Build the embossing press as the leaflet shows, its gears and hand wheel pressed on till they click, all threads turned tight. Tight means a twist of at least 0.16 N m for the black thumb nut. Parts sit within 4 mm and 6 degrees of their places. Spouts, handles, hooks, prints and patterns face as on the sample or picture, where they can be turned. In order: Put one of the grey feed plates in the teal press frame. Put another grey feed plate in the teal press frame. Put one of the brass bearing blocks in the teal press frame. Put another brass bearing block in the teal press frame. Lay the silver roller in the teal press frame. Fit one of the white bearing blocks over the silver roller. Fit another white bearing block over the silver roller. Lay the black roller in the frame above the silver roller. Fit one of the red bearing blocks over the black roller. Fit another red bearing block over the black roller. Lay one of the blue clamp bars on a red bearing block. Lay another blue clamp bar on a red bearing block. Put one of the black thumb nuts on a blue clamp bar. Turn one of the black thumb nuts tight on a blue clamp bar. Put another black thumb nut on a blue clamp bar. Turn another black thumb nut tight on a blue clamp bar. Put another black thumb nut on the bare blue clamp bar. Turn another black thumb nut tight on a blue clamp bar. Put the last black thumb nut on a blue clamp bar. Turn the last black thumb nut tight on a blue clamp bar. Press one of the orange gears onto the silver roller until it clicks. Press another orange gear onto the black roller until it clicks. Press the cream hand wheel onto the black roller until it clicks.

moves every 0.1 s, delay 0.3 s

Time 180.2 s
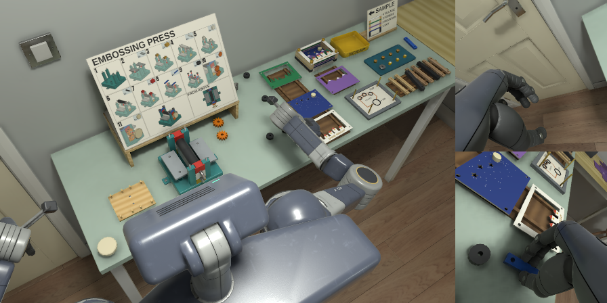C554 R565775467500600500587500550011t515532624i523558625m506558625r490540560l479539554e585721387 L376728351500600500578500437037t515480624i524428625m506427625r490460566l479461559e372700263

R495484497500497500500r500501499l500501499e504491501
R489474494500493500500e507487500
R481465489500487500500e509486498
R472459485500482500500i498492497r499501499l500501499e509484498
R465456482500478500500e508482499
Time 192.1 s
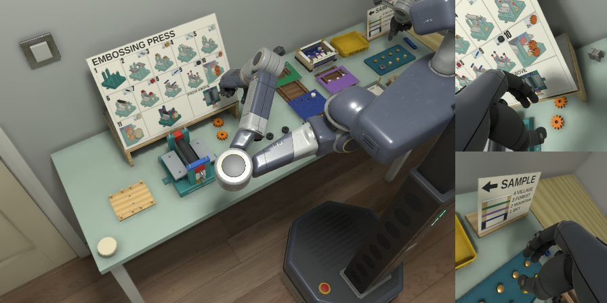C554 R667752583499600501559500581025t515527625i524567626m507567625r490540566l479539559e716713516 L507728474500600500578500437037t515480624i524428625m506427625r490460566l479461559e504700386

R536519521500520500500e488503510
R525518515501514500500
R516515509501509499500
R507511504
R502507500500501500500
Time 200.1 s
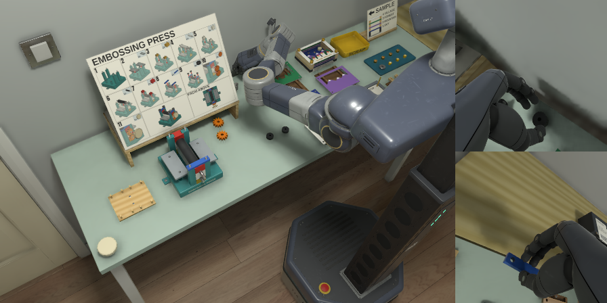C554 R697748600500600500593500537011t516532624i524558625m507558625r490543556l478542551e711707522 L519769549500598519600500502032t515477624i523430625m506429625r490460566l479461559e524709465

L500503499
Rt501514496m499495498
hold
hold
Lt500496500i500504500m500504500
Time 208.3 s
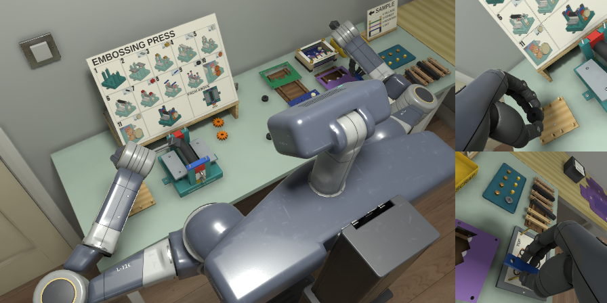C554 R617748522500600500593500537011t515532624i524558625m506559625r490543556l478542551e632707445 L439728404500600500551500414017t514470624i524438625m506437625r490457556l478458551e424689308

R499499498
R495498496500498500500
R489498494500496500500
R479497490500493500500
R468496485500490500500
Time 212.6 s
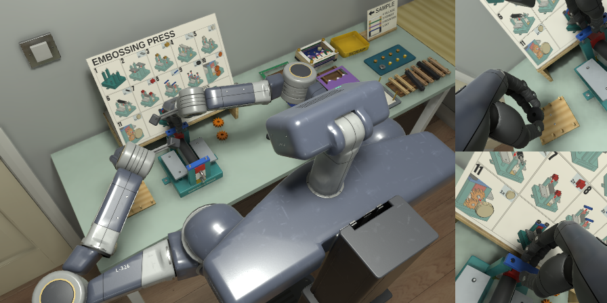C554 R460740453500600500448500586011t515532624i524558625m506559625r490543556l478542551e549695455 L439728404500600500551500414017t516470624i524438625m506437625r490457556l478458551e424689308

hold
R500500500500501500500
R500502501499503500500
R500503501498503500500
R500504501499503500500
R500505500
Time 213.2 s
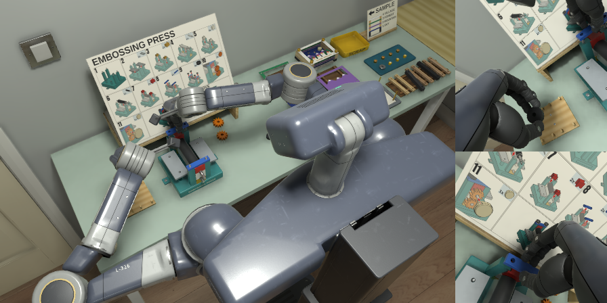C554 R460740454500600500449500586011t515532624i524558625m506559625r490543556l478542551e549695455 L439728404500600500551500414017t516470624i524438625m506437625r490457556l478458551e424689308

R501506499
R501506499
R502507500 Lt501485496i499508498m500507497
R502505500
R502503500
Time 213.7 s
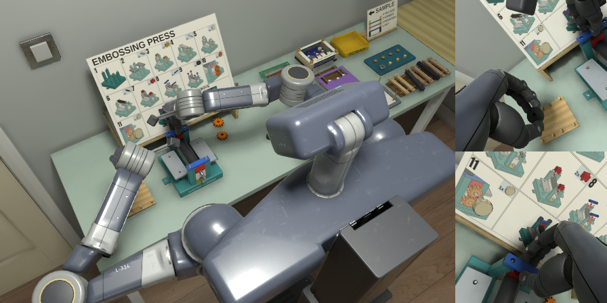C554 R459743454500600498452502588011t515532624i524558625m506559625r490543556l478542551e548697454 L439728404500600500551500414017t516470624i524438625m506437625r490457556l478458551e424689308

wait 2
Rt501511497i499494498m500496499
Rt500504499i500498499m500499499
Rt500499500i500501500m500501500
Rt500498500i500502500m500502500
Rt500497500i500503500m500503500
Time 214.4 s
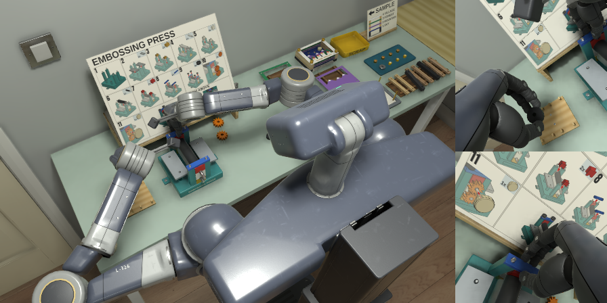C554 R460745454500600498452501588011t515532624i524558625m506559625r490543556l478542551e548698454 L439728404500600500551500414017t515470624i524438625m506437625r490457556l478458551e424689308

Rt500496500i500504500m500504500
Rt500498500i500505500m500504500r500499501l500499501
Rr500500503l500500503
Rr500499504l500499504
Rt501501500i500501500m500501500r500499503l501498506
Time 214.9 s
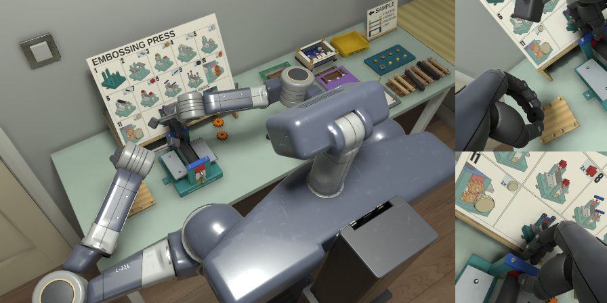C554 R460745454500600498452502588020t514528624i524562625m506563625r490543556l478542551e548698454 L439728404500600500551500414017t515470624i524438625m506437625r490457556l478458551e424689308

Rr500497504
R501498499r500498504l500500502
R501496500l500500502
R502489500r500500502
R505483501499499500500r500500502e505491503 L502499500
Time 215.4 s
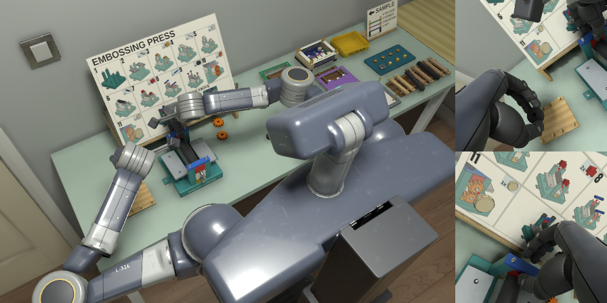C554 R460745454500600498452502588022t515528624i524565625m506566625r490540562l478539558e548698454 L439728404500600500551500414017t515470624i524438625m506437625r490457556l478458551e424689308

R514479504500496500500e515490508 L504499504
R525478508500494500500e527491513 L507500510501500499500
R538482513500491500500e542496517 L511501520501500498500
R548487517500488500500e555498518 L516502529501500498500
R556491520500486500500 L521503539502500497500
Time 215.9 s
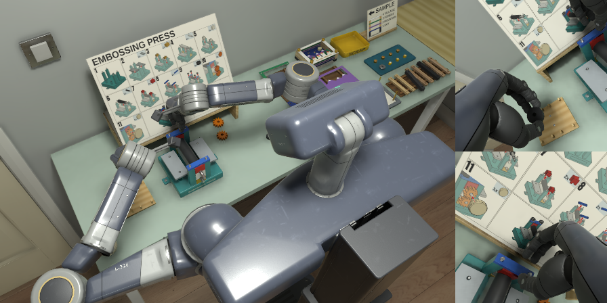C554 R463737455500600498449502586022t515528624i524565625m506566625r490540565l478540559e551695456 L440728405501600500551500414017t515470624i524438625m506437625r490457556l478458551e424689309

R560494520500485500500 L524503547503500496500e493501553
R560495520500485500500 L525503550503500496500e497501556
R560496520500485500500 L526504550503500496500e502502556
R561497521500485500500 L526505550503500496500e506505554
R561496521500485500500 L525505548503500496500e509507550
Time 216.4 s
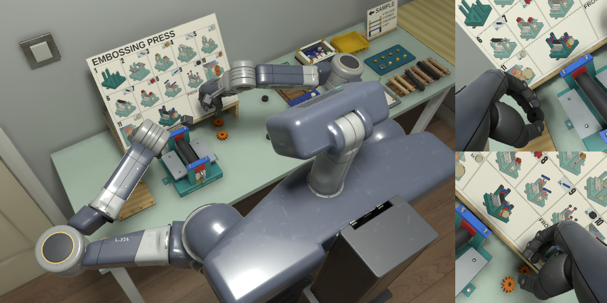C554 R492732465500600499429501571022t515528624i524565625m506566625r490540566l478540559e582695463 L450730426507600504551500414017t515470624i524438625m506437625r490457556l478458551e420689330

R560496521500485499500 L521507542503500496500e510506541
R560496520500485499500 L517510534503500497500
R559495520500485500500 L511512523502499498500
R557496520501485500500 L507512513
R550497517501487500500 L503509505501500499500
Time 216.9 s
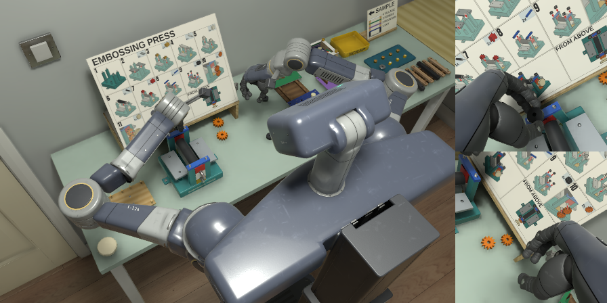C554 R525730477500600499412501548022t515528624i524565625m506566625r490540566l478540559e619701454 L463734452515599508551499414017t515470624i524438625m506437625r490457556l478458551e423691358

R541497513500489499500e514503487 L501506500
R528497509500492499500e508498493 L499503498501500500500
R517498505501495499500
R508499501
R502499500 L500499499
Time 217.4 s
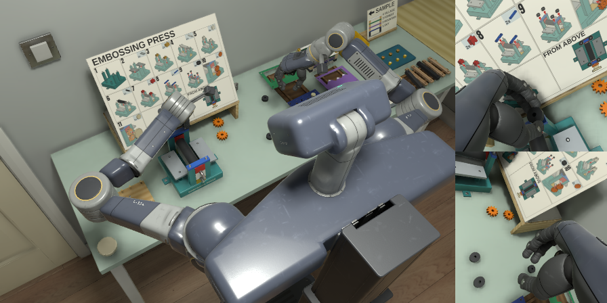C554 R552728487500600499404500526022t515528624i524565625m506566625r490540566l478540559e634708442 L466739457517598509551499414017t515470624i524438625m506437625r490457556l478458551e426695364

R499499499500500500500
hold
hold
hold
Lt502485495i498508497
R498500498
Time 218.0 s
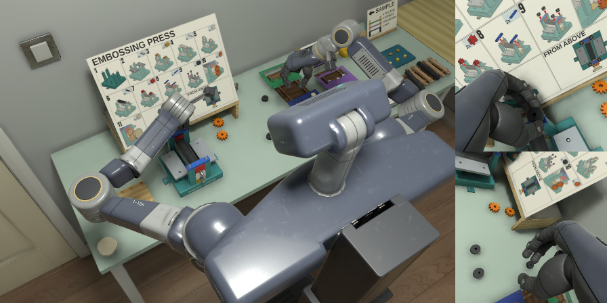C554 R555728488500600500403500523022t515528624i524565625m506566625r490540566l478540559e636708441 L466739457516598510551500414017t515470624i524438625m506437625r490457556l478458551e426695364

hold
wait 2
L500501498500500501500
L500503497500500502500
L501504497500500502500
L500505498
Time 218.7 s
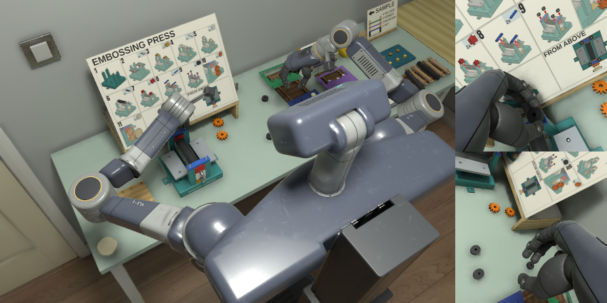C554 R554728488500600500403500523022t515528624i524565625m506566625r490540566l478540559e635708441 L466739457516598510551500414017t516470624i524437625m506437625r490457556l478458551e426695364

L500505499
L500504499
hold
hold
L500501499500512500500
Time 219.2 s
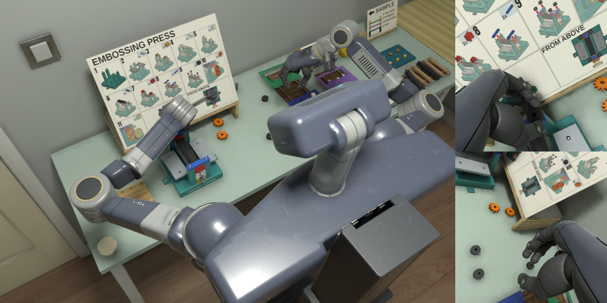C554 R554728488500600500403500523022t515528624i524565625m506566625r490540566l478540559e635708441 L466742457514599510551501414017t516470624i524437625m506437625r490457556l478458551e426696364

R500499499 L500501499500524500500e494499486
L499501499500532500500e494498485
L499501500500536500500
L500501500500538500500
L500501500501539500500
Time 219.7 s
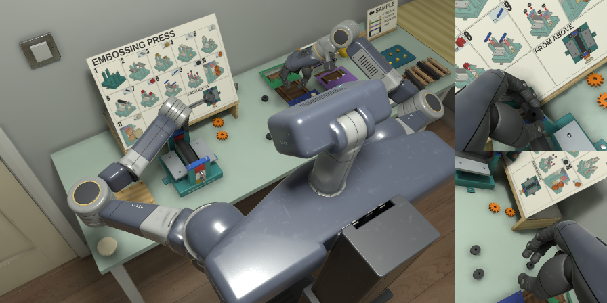C554 R554728488500600500403500523022t515528624i524565625m506566625r490540566l478540559e635708441 L466742457515599507536501407017t516470624i524437625m506438625r490457556l478458551e425696361

L500501500501540499500
L501501500500539499500e510511520
L501501500500537500500
L501500500501531500500
L501501499501517500500
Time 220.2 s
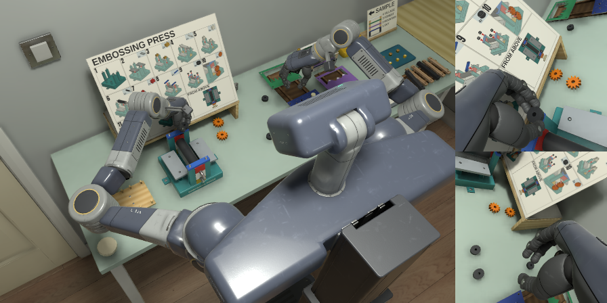C554 R554728488500600500403500523022t515528624i524565625m506566625r490540566l478540559e635708441 L466742457516599496466501406017t517470624i524437625m506438625r490457556l478458551e426703362

L501501498500505500500t499485496
hold
hold
Lt500491498i499505499m500504499
Lt501498500i500501500m500501500
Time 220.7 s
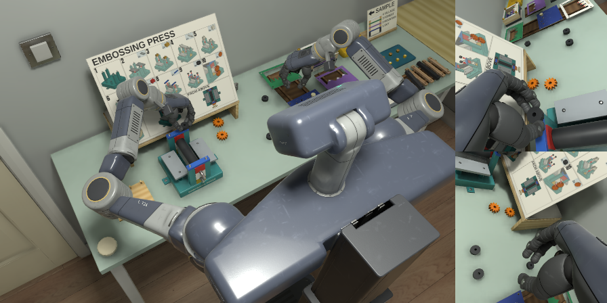C554 R554728488500600500403500523022t515528624i524565625m506566625r490540566l478540559e635708441 L466742457513599490431502428017t516470624i524437625m506438624r490457556l478458551e430704370

Lt501501500i500499500m500499500
Lt501502500i500497500m500498500
Lt500503500i500496500m500496500
L500500499
hold
Li500498500m500498500r500500503l500502504
Lt499501500m500498500r500501504l500501503
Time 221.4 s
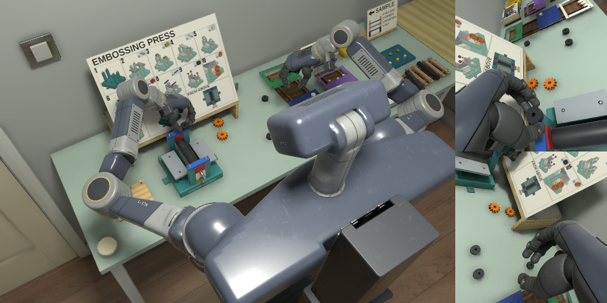C554 R554728488500600500403500523022t515528624i524565625m506566625r490540566l478540559e635708441 L466742457513599489431501428023t516473624i524435625m506435625r490457556l478458551e430704370

Lr500502507l501502506
L501499498502500502500i500499500m500499500r500501504l501500503
L502500497508500509500r500500503l500500503
L504500498510500513500r500500502l500500502e493494488
L505500500506500508500r500500502
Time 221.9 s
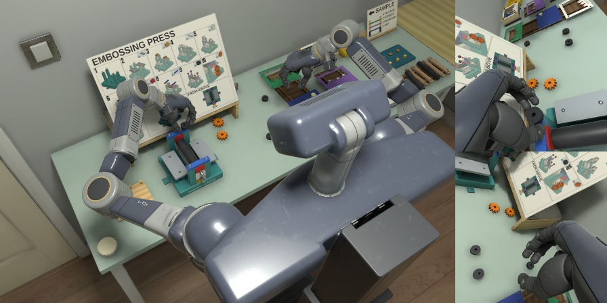C554 R554728488500600500403500523022t515528624i524565625m506566625r490540566l478540559e635708441 L466742457513599489431501428028t515475624i524432625m506431625r490459560l478460555e430704370

L503500505502500502500r500500502
L499500512l501500501
L499500516r500501501
L506500516
L514499512t500494499
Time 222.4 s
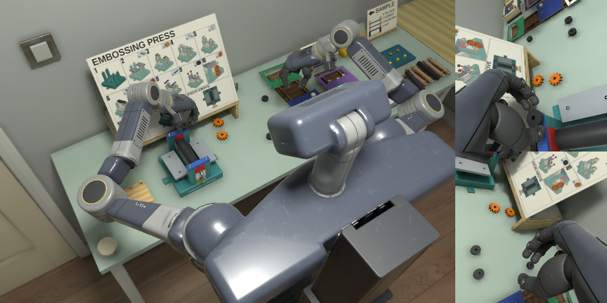C554 R554728488500600500403500523022t515528624i524565625m506566625r490540566l478540559e635708441 L467743458500600500430500428032t515478625i524431625m506431625r490459565l478460558e428702368

L519499503t502493499
L519499494t504493499e500499500
L514499485t505496500e495499492
L506499480t507500501e493501488
L494500481t505503501e492503485
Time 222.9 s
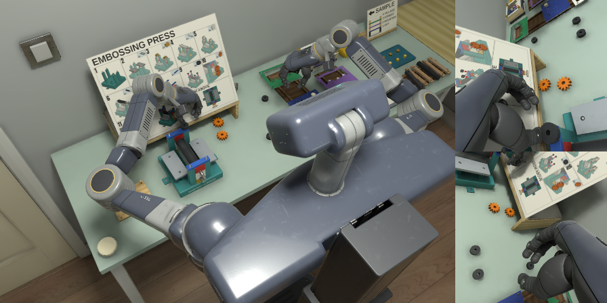C554 R554728488500600500403500523022t515528624i524565625m506566625r490540566l478540559e635708441 L470743465500600500430500428031t511477624i524431625m506431625r490460566l479460559e432702374

L486501486t502505501e494504488
L482501495t500505501e497502494
L482500504t497506501
L486499512t495505501
L494499517t492502500
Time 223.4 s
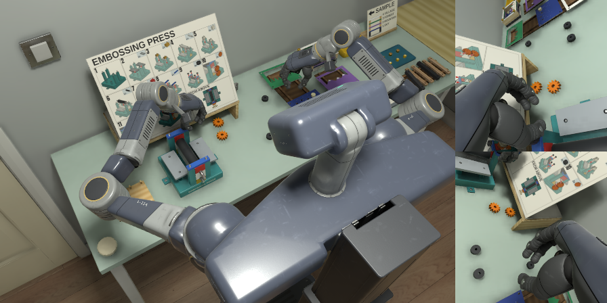C554 R554728488500600500403500523022t515528624i524565625m506566625r490540566l478540559e635708441 L472743458500600500430500428025t519471624i524431625m506431625r490460566l479460559e429702368

L505500517t492497499
L514499512t494493499
L519498503t498492499
L519498494t502492499
L514499486t505494499e496500493
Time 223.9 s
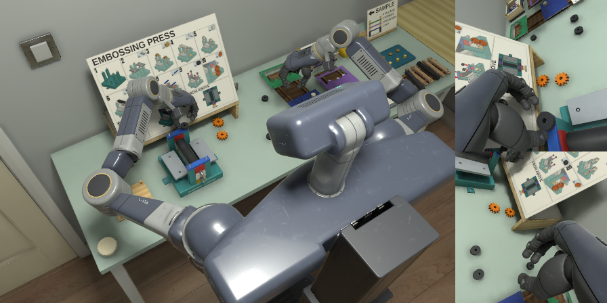C554 R554728488500600500403500523022t515528624i524565625m506566625r490540566l478540559e635708441 L467743464500600499431500428037t514483625i524431625m506431625r490460566l479460559e431702372

L506500481t508498500e493500488
L495500481t507502501e492502485
L486501485t505506502e493502487
L481501494t502508502
L481501504t499509502
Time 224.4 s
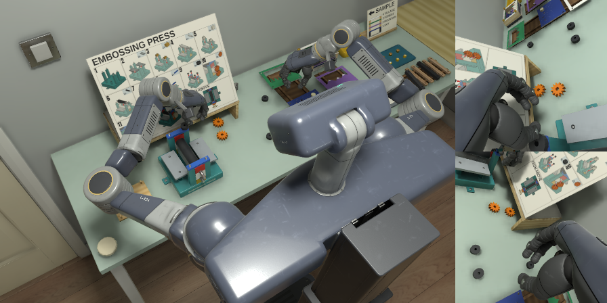C554 R555728488500600500403500523022t515528624i524565625m506566625r490540566l478540559e636708441 L474742461500600500430500428023t512469622i524431625m506431625r490460566l479460559e430702372

L486500512t495508501
L493500517t492504501
L505500517t491498500
L514500512t493494499
L519499504t497491499
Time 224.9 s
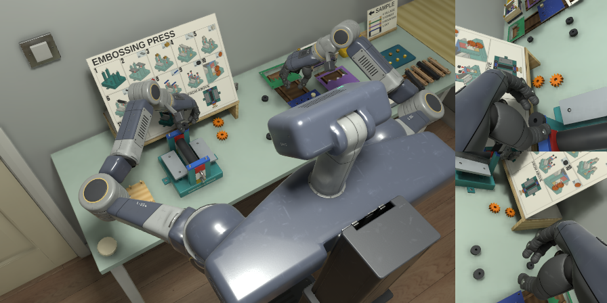C554 R554728487500600500403500523022t515528624i524565625m506566625r490540566l478540559e635708441 L467742460500600500431500428034t522481625i524431625m506431625r490460566l479460559e429702369

L519498494t502491499
L514499485t505493499e495498492
L506499480t509497500
L495499481t508502501
L486501486t505505502
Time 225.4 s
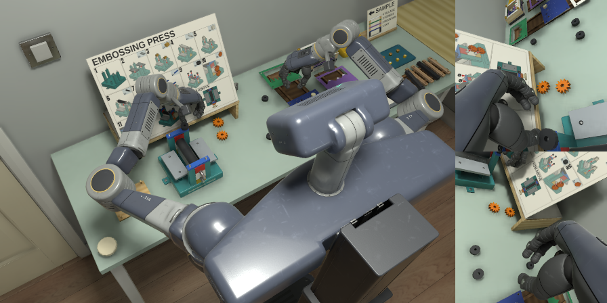C554 R554728488500600500403500523022t515528624i524565625m506566625r490540566l478540559e635708441 L472743465500600500430500428030t506476624i524431625m506431625r490460566l479460559e432702374

L481501495t502508502
L481501500t499509502
L486500499t495508501
L491500497t492505500
Lt495501500
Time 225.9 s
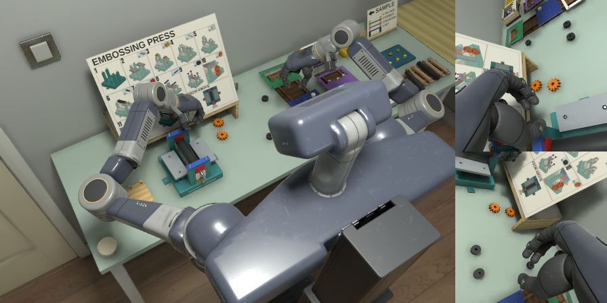C554 R554728488500600500403500523022t515528624i524565625m506566625r490540566l478540559e635708441 L470742458500600500430500428025t521471624i524431625m506431625r490460566l479460559e428702368

Lt498498499
L500498498
Lt500498500
L500500499t500499500
L502500501
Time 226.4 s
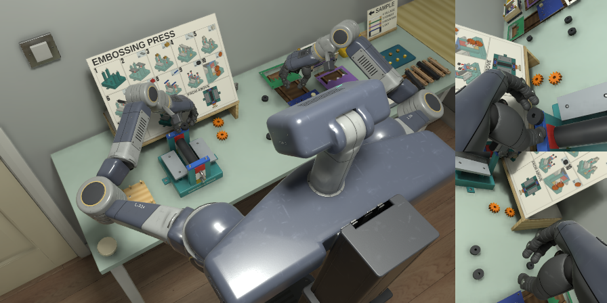C554 R554728488500600500403500523022t515528624i524565625m506566625r490540566l478540559e635708441 L466743457500600500430500428032t515478625i524431625m506431625r490460566l479460559e428703367

L502500505
L499499512
L499499517
L506500518t499496499e509495516
L514499513t500494499
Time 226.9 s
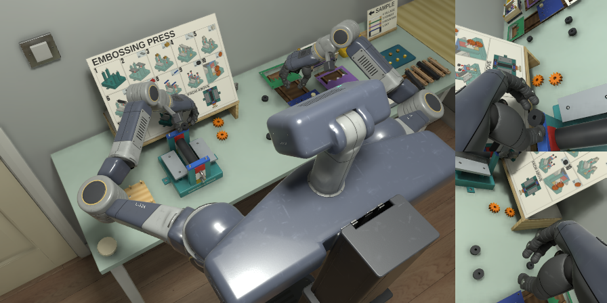C554 R554728488500600500403500523022t515528624i524565625m506566625r490540566l478540559e635708441 L467743458500600500430500428031t515477624i524431625m506431625r490460566l479460559e428703368

L520499503
L520499493t503494500
L515499483
L505500479t505500501
L494500480t502502501
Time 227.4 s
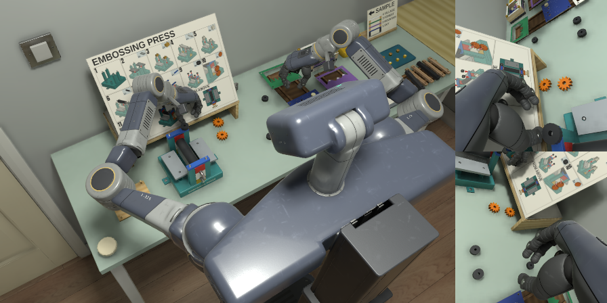C554 R554728488500600500403500523022t515528624i524565625m506566625r490540566l478540559e635708441 L471743466500600500430500428030t511476624i524431625m506431625r490460566l479460559e432701375

L486500486t501503500
L481500495t499504500e496498493
L482500501t497504500
L486499500t494506501
L492499498t492503500
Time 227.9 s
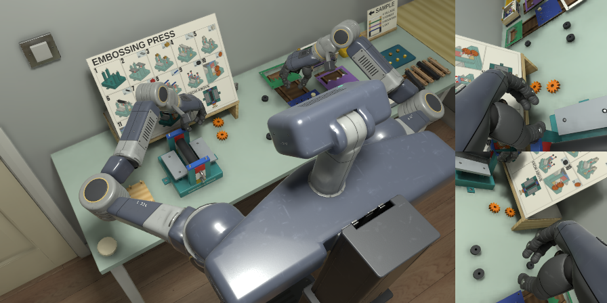C554 R554728488500600500403500523022t515528624i524565625m506566625r490540566l478540559e635708441 L472743457500600500430500428026t518472624i524431625m506431625r490460566l479460559e429703368

hold
L500499498t500499500
hold
hold
hold
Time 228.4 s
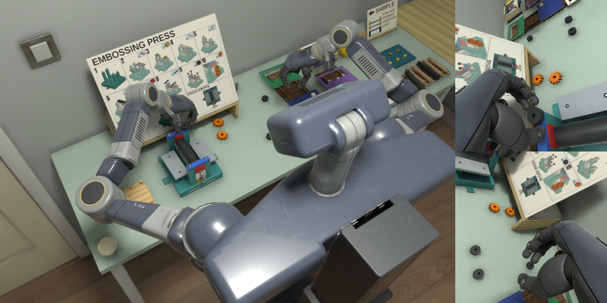C554 R554728488500600500403500523022t515528624i524565625m506566625r490540566l478540559e635708441 L466743457500600500431500428031t513477624i524431625m506431625r490460566l479460559e428702366

L500499499500483500500
L500499499500465500500
L499499498501459500500
L500499498501460500500
L500499499500460500500
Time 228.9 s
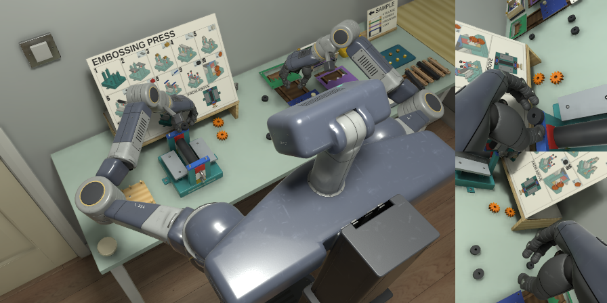C554 R554728488500600500403500523022t515528624i524565625m506566625r490540566l478540559e635708441 L466743457500600499438500421030t515476624i524431625m506431625r490460566l479460559e427701365

L500499500500458500500
L500500500500456500500
L500500499500453499500
L500499499500450500500e522493538
L500499499500448500500
